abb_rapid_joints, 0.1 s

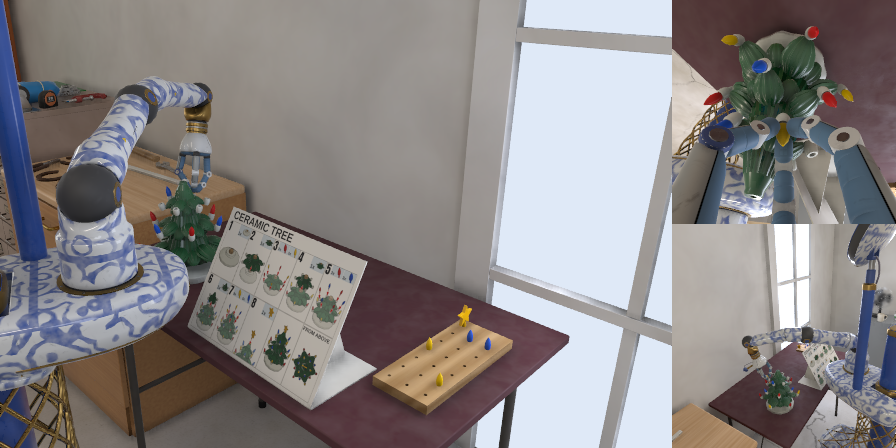R joints -70 68 -32 39 27 98 87, 339 483 961, -19 -29 -94, 79 -61 3, 9, tips 0 -13 146, 10 6 146, -11 6 146. Torso joints 571. Base. Camera 35 -1186 1514, 38 85 -37, 92 -40 1
MoveAbsJ [-69.6,67.5,-31.7,39.2,27.2,98.2,87.4], vmax, fine, tool0;
g_MoveTo 8.7;
Set_thumb [0.0,-13.2,145.8];
Set_index [10.2,5.6,146.2];
Set_middle [-10.7,5.9,146.2];
Set_torso [571.2];
Set_base [0.0,0.0,0.0];

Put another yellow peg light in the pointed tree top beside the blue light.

g_MoveTo 0.0;
Set_thumb [0.0,-11.2,144.8];
Set_index [8.2,4.6,145.2];
Set_middle [-7.7,3.9,145.2];
Set_base [0.0,0.1,0.0];
